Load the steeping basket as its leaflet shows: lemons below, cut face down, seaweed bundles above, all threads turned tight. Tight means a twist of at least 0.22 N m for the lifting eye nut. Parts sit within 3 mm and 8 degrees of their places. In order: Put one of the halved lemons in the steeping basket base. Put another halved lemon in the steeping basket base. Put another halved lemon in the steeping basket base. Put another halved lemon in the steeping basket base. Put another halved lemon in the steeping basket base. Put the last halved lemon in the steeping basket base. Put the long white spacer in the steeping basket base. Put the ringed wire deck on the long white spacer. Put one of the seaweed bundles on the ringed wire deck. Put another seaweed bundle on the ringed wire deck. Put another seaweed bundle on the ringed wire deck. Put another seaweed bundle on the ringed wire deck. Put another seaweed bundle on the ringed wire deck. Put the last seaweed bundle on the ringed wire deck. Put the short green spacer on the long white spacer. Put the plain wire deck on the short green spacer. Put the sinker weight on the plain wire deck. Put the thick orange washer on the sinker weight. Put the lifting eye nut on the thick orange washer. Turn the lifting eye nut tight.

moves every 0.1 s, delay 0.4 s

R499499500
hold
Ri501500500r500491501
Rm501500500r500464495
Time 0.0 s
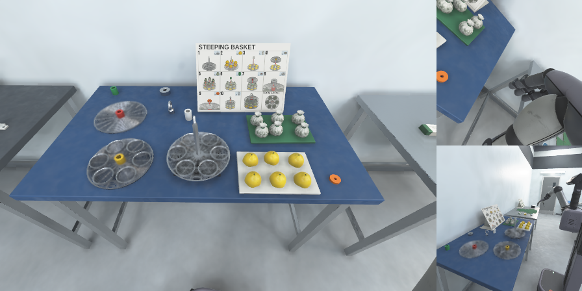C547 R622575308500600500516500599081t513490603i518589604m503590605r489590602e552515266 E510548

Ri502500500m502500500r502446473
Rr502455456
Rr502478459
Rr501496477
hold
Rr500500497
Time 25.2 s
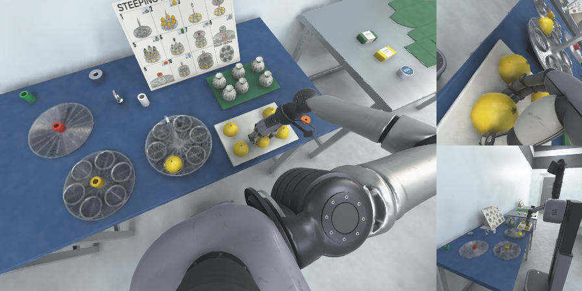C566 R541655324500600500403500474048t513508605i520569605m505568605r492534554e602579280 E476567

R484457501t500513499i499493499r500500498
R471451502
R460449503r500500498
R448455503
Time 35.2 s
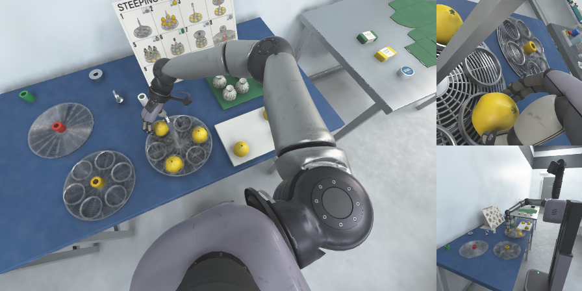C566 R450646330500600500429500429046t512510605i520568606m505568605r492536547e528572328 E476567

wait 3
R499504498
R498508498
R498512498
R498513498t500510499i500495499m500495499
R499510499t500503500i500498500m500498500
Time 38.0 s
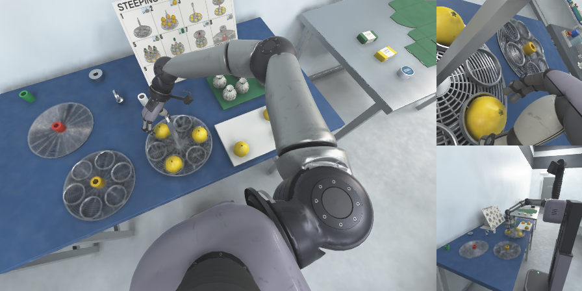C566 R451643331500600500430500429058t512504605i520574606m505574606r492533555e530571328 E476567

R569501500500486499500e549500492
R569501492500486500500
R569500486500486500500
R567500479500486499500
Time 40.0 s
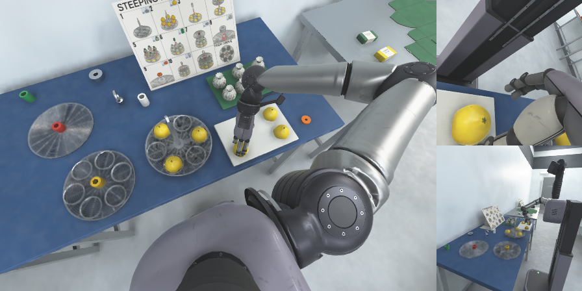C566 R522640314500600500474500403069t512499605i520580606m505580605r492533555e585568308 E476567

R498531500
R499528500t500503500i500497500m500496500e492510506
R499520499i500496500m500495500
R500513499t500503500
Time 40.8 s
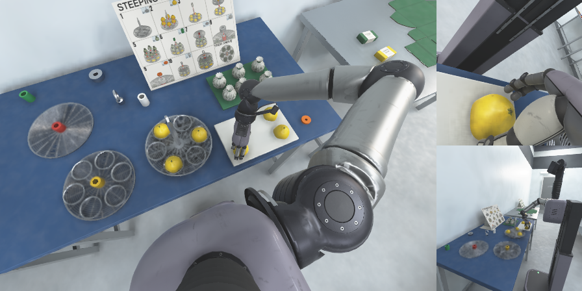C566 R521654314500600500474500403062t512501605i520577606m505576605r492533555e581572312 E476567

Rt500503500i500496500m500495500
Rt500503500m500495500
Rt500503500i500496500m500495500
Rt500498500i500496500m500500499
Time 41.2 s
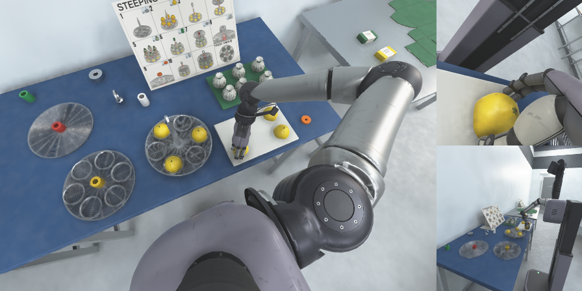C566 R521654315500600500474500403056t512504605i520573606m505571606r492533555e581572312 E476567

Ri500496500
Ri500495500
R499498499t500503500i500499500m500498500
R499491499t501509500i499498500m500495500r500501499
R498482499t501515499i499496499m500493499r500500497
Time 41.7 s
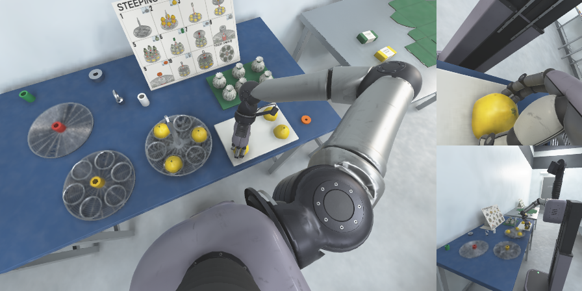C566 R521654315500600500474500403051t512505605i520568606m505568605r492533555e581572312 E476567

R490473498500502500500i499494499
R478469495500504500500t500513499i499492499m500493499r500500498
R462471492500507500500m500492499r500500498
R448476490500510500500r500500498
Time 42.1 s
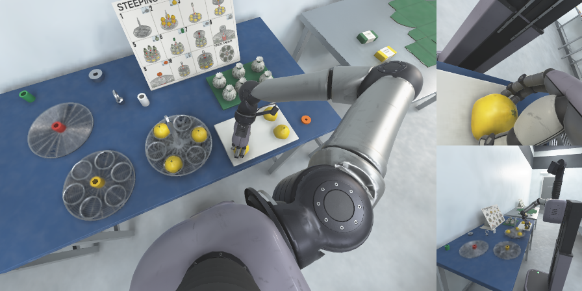C566 R521653315500600500474500403048t513506605i520567606m505566605r492534554e581571312 E476567

R439481489500511500500t500513499r500500498
R435483487500512500500e462494525
R434484487500512500500r500500498e459496524
R436486487500512501500
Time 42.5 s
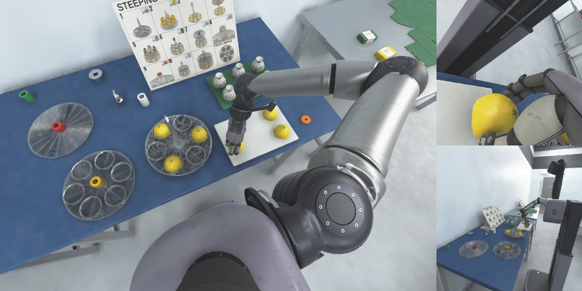C566 R514645313500600500470500405046t512507605i520566605m505565605r492534552e581569312 E476567

R445497489500511501500
R457507491500509501500r500501499
R473518494
R486522496
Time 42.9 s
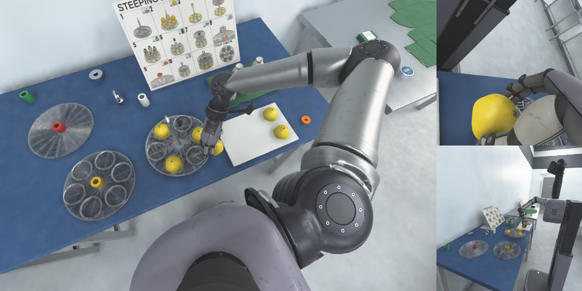C566 R496640310501600501459501409046t512507605i520565605m505565605r492534549e570567319 E476567

R494518498
Rr500501499
hold
hold
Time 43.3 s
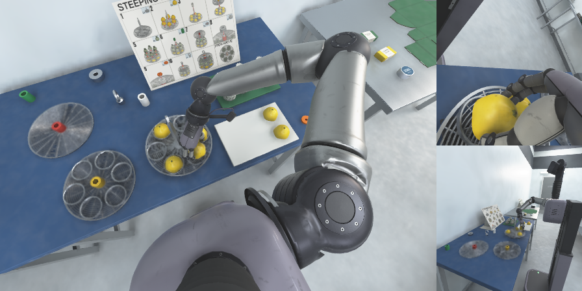C566 R483642307501600500451500413046t512507605i520565605m505565605r492535548e559567324 E476567

hold
R500504497
R500508496
R500512495
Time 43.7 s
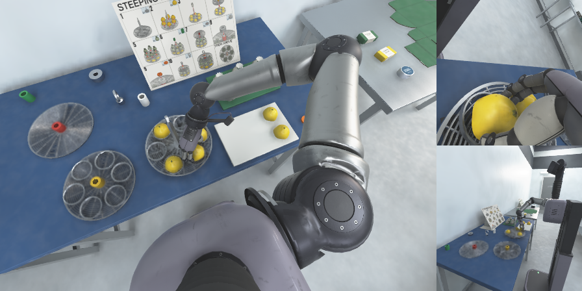C566 R482646307500600500450500413046t512507605i520565605m505565605r492536547e557569325 E476567

R499512497t500510500i500495500m500495499
R499509498t500503500i500498500m500498500
Rt500499500i500501500m500501500
R500502499t500498500i500502500m500502500
Rt500497500i500504500m500504500
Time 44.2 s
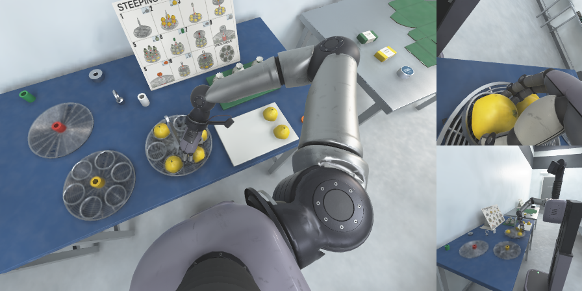C566 R482648306500600500450500413046t512507605i520565605m505565605r492536547e556570325 E476567

Rt500496500i500504500m500504500
Rt500498500i500506500m500507500r500499502
Rt500502500r500499504
Rr500499504
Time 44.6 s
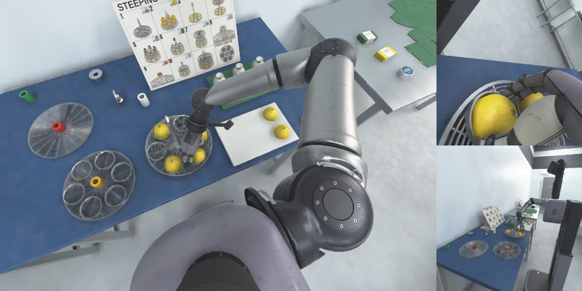C566 R482650306500600500450500413050t512505605i520567606m505566606r492536547e556571325 E476567

Rt501502500r500499505
Rr500499504
hold
Rr500500502
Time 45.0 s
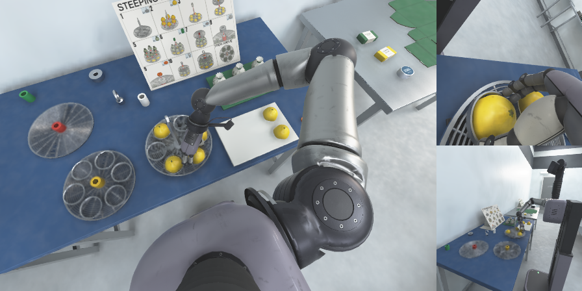C566 R482650306500600500450500413057t512503605i520573606m505573606r492535550e556571325 E476567

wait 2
R499499500
R500499501t500504500i500498500m500496500
Rt500505500i500497500m500495500
Rm500495500
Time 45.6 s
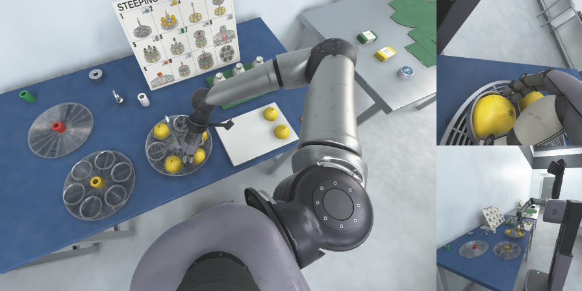C566 R482650306500600500450500413057t513504605i520573606m505574605r492534555e556571325 E476567

R499500500t500504500i500497500m500495500
Rt500504500i500497500m500495500
Rt500499500i500497500m500500499
Ri500496500
Rt500503500i500500499m500498500
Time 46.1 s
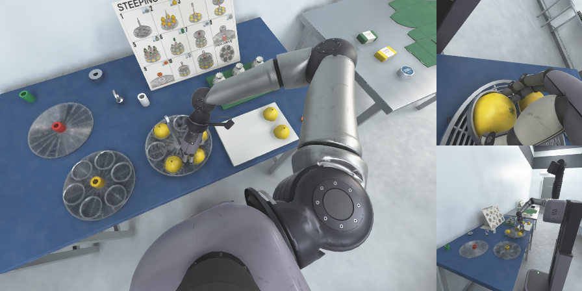C566 R483650306500600500450500413049t513508605i520570606m505569606r492534555e556571325 E476567

Rt500509500i500499500m500495500r500500499
Rt500511499i500498499m500494499r500500497
Rm500495499
Ri499496500m500495499
Rr500500498
Rr500500498
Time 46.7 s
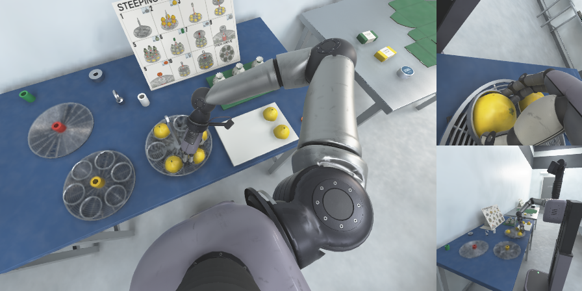C566 R482650307500600500450500413047t513509605i520569605m505567605r492534555e556571325 E476567

Rm500495499r500500498
hold
Rr500500498
hold
R499500500
Rt500506500i500498500m500496500
R498500500t500502500i500499500m500499500
Rt500499500i500501500m500501500r500500501
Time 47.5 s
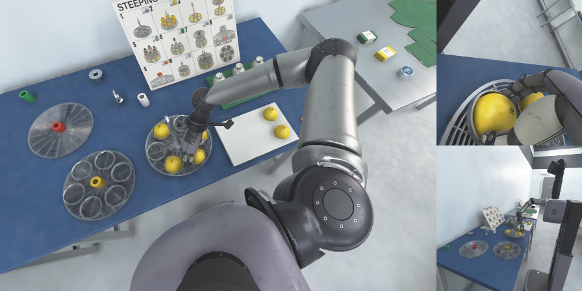C566 R482650307500600500450500413045t513510604i520568606m505567605r492534549e556571325 E476567

Rt500498500i500502500m500502500
R499500500t500497500i500504500m500503500
Rt500496500i500505500m500504500
Ri500503500
Rt500498500i500502500m500503500r500500502
R499499499m500503500
Rr500500502
Rm500501500r500500502
Rr500500503
Rr500500503
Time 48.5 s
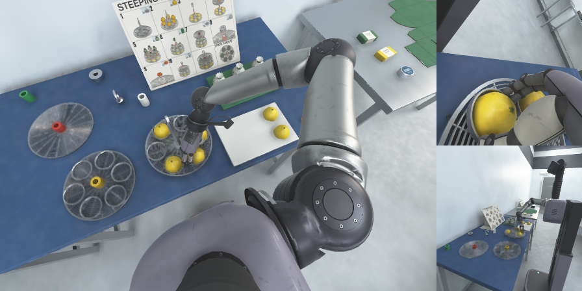C566 R482650307500600500450500413056t513504604i520574606m505573605r492534551e556571325 E476567

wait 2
R499489499r500500501
R501479500
R511469503500502500500
R524466506500505500500t500496500i500505500m500505500e535486486
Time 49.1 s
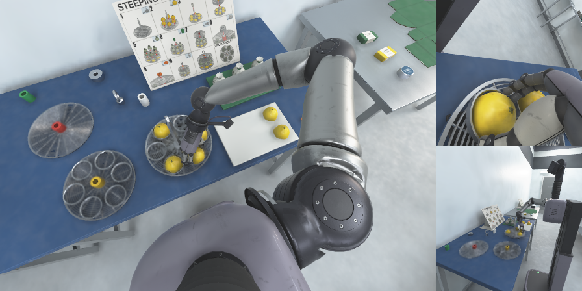C566 R482650307500600500450500413057t513504604i520574606m505574605r492534555e556571325 E476567

R542474511500508500500t500494500i500507500m500507500e553493476
R557485516500511500500m500506500
R568494519500513500500
R572499521500514499500
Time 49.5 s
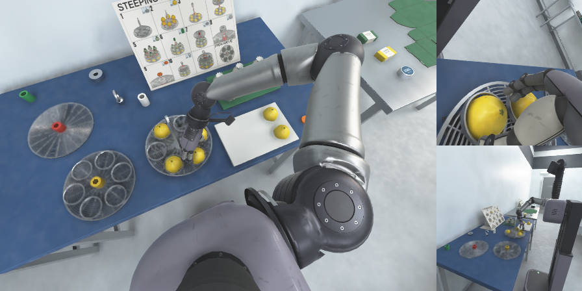C566 R484644307500600500449500414057t513504604i520574606m505574605r492534555e558569325 E476567

R574500521500514499500
R574501521500514499500
R575501521499514499500
R575501521500515499500
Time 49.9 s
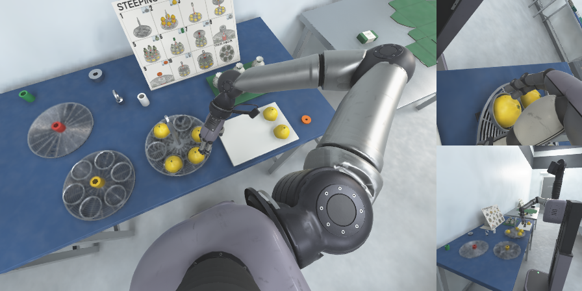C566 R500639313499600501440500420069t512499604i520580606m505580605r492534555e575567316 E476567

R575502522500515499500
R575502522500514499500e523511455
R573501521500514499500
R569501520499513499500
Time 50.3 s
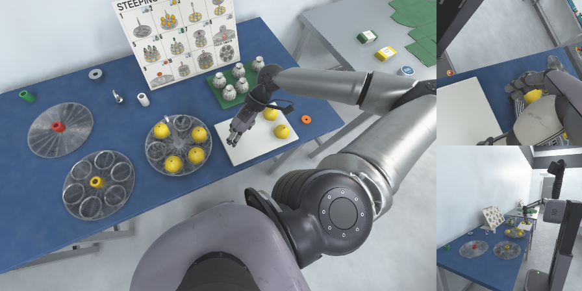C566 R523639320500600500429500430070t512498604i520580606m505580605r492534555e592570300 E476567

R559501517500511499500
R546500514500509499500
R529500509
hold
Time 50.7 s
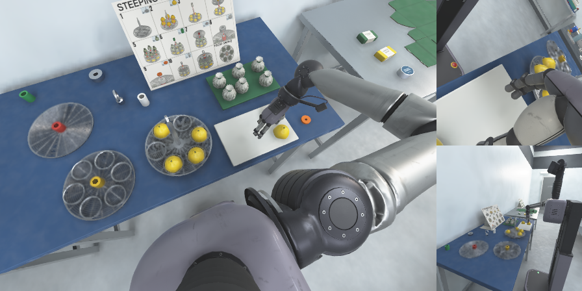C566 R545640327500600500419500442070t512498604i520580606m505580605r492534555e600575286 E476567

hold
hold
hold
hold
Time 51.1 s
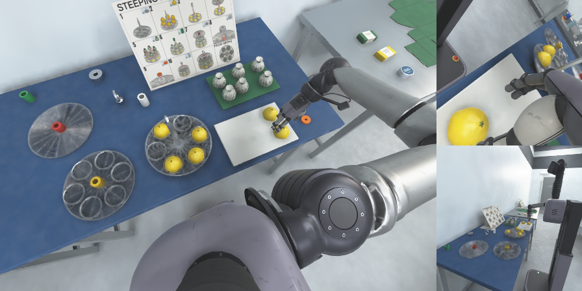C566 R559640331500600500414500450070t512498604i520580606m505580605r492534555e602576280 E476567

hold
hold
R498500501
hold
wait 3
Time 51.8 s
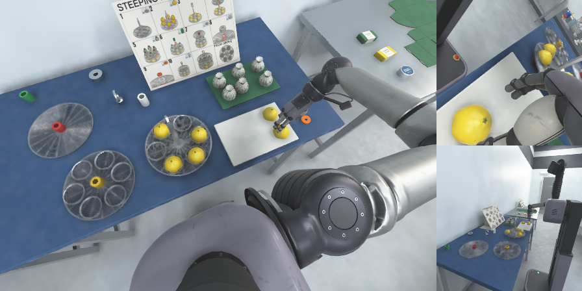C566 R560640332500600500413501450070t512498604i520580606m505580605r492534555e602576280 E476567

R499507500
R499515500
R499525500
R499530501500500501500
R499531501
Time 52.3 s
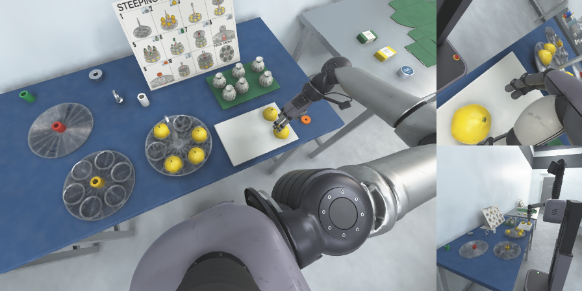C566 R560640332501600500413501450070t512498604i520580606m505580605r492534555e602576280 E476567

R499528500t500504500i500497500m500496500
R499520500500500500500t500505500i500496500m500495500
R499512499t500505500m500495500
Rt500505500i500497500m500495500
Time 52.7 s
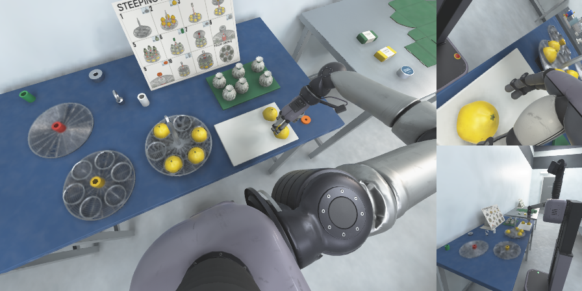C566 R560646332500600500413500450070t512498604i520580606m505580605r492534555e602576282 E476567

Rt500505500i500496500m500495500
Rt500505500m500495500
Rt500505500i500496500m500495500
Rt500505500i500496500m500495500
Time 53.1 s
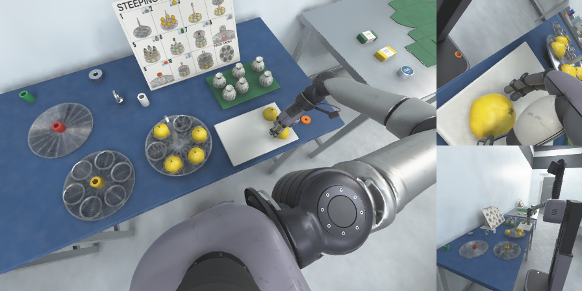C566 R560654332500600500413500450061t513503604i520577606m505576605r492534555e600575286 E476567

Rt500501500m500495500
Rt500499500i500496500m500500499
Ri500496500m500501500
Ri500496500
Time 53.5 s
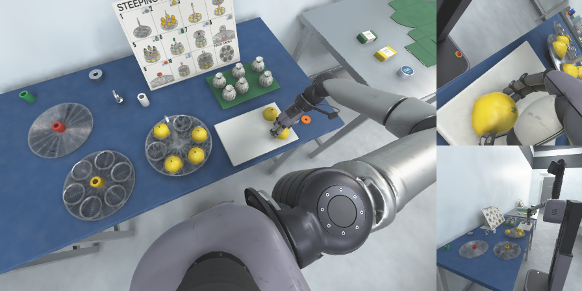C566 R560654332500600500413500450051t513508604i520572606m505570605r492534555e600575286 E476567

Rt500503500i500500499m500499500
R500498500t500509500i500498500m500496500r500500499
R500490500t501514499i500496500m500493499r500500497
R497480501t501514499i499494500
R485473506500501500500i499492499m500492498
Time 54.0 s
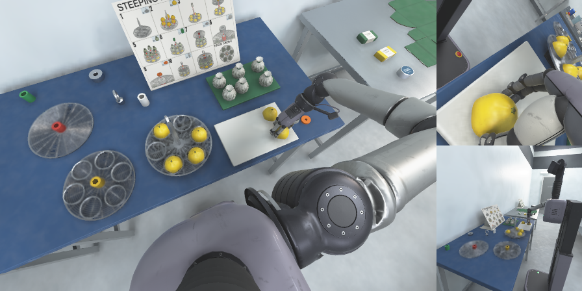C566 R560654332500600500413500450051t513506604i520569606m505570605r492534555e600575286 E476567

R470471512500502500500t501513499i499492499m500492498r500500498
R453476519500504500500r500500498
R441483524500505500500r500500498
R432488525500506500500
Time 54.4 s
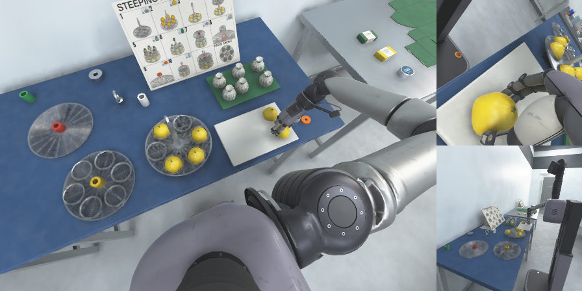C566 R559651332500600500413500450046t513510605i520569606m505569605r492534553e600575285 E476567

R428491523500506500500r500500498
R426492519500506500500
R425492515500506500500
R424492511500506500500r500501498
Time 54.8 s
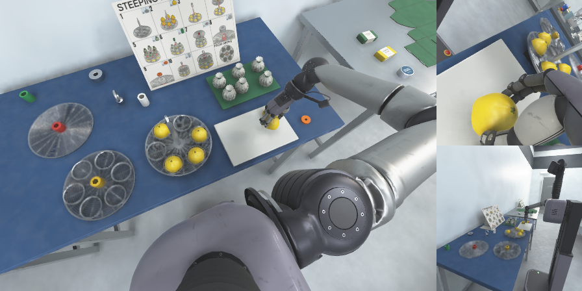C566 R546644338500600500412500453046t513510605i520568605m505567605r492534551e598574290 E476567

R423492508501506500500
R423492504501506501500e461492534
R422493500501507501500
R423492496500507501500t500514498m500493499r500501499
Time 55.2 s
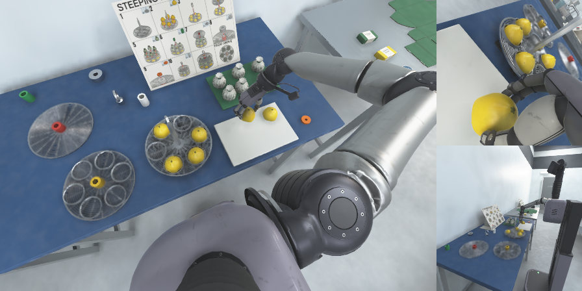C566 R524642344500600500409500459045t513510605i520568605m505567605r492534549e589569304 E476567

R423492492500507500500
R424492488500506500500
R426493485501506500500
R436501484501505501500
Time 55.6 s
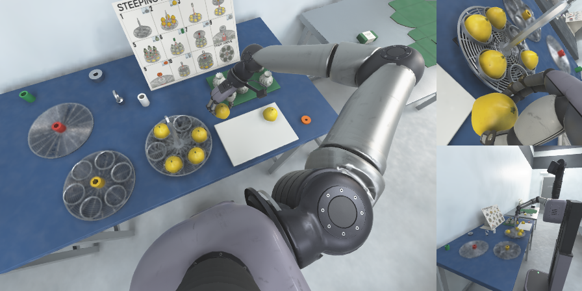C566 R501640345501600500406500465045t513510605i520568605m505567605r492535548e577566315 E476567

R448509485501504501500
R467519489500503501500
R482523493
R492519497
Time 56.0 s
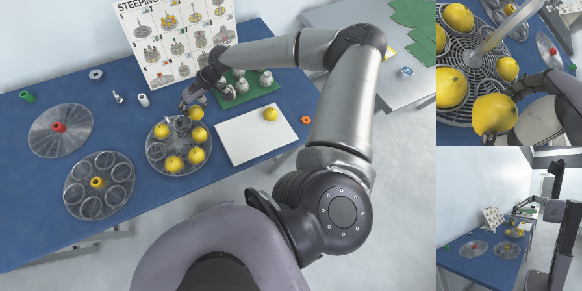C566 R478638342501600500404501471045t512510604i520568605m505567605r492536547e562562323 E476567

R497512498
hold
hold
hold
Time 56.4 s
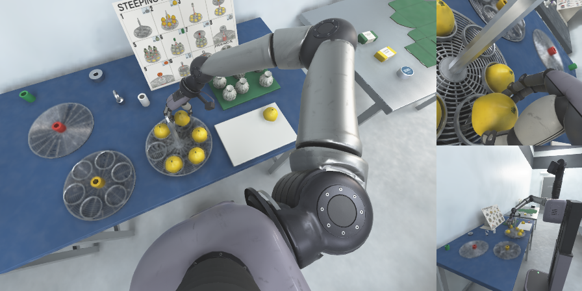C566 R468643339501600500403500474045t512510604i520568605m505567605r492536547e551562326 E476567

hold
hold
hold
R500498498
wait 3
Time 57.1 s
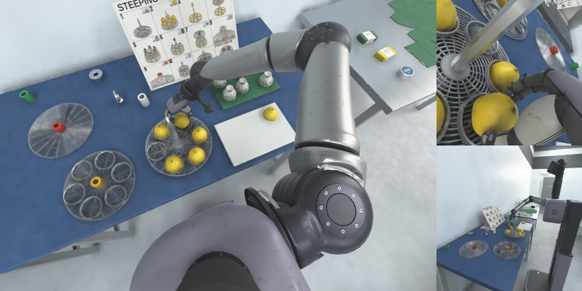C566 R468646339500600500403500474045t512510604i520568605m505567605r492536547e549564327 E476567

hold
R499504499
R498509499e498509501
R498514499
R498514500t501510499i500495500m500495499
R499511499t500503500i500498500m500498500
Rt500499500i500501500m500501500
